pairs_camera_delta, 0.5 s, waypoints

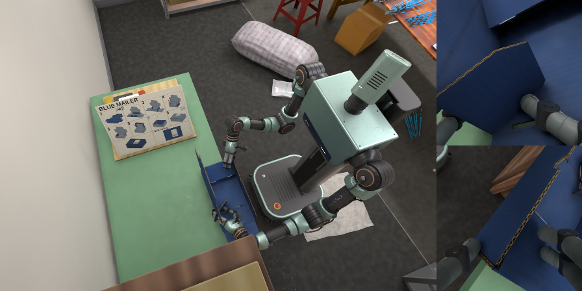R 63 95 1305, -4 84 54, -37 48 -79, 59, tips 0 -38 146, 12 37 147, -12 40 146. L 16 315 1240, -51 -49 71, 82 -2 57, 46, tips 0 20 141, 12 -48 146, -12 -37 146. Base. Camera 2038, 2 -43 -90

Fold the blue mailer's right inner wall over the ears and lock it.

R: position x=-46 y=+2 z=+26 rotation rx=+11.4 ry=-25.5 rz=-23.2 grip=-12 thumb thumb_x=+0 thumb_y=+8 thumb_z=-2 index index_x=+0 index_y=-6 index_z=-1 middle middle_x=+0 middle_y=-6 middle_z=+0 | L: position x=+3 y=+7 z=+13 rotation rx=-1.0 ry=+0.2 rz=+0.1 grip=+15 thumb thumb_x=+0 thumb_y=+18 thumb_z=+4 index index_x=+0 index_y=+5 index_z=+0 middle middle_x=+0 middle_y=+1 middle_z=+0 | base forward=+0 left=+0 turn_left=+0.0
